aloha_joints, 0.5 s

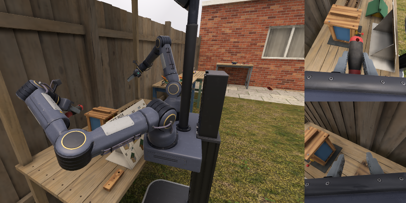R joints 0 19 -49 93 61 57 75, 516 -430 368, 70 33 -64, 43 -90 0, 50. L joints 56 74 102 79 129 -91 -60, 513 221 336, 0 -75 -67, -100 0 0, 32. Torso joints 581. Base. Camera -68 747 641, 27 -90 -35, -96 -29 0
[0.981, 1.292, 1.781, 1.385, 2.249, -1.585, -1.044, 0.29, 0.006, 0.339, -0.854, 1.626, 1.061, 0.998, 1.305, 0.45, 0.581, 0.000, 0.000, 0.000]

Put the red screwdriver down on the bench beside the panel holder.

[0.981, 1.291, 1.782, 1.387, 2.250, -1.585, -1.043, 0.00, 0.006, 0.337, -0.854, 1.627, 1.061, 0.999, 1.304, 0.45, 0.581, -0.012, -0.056, -0.159]
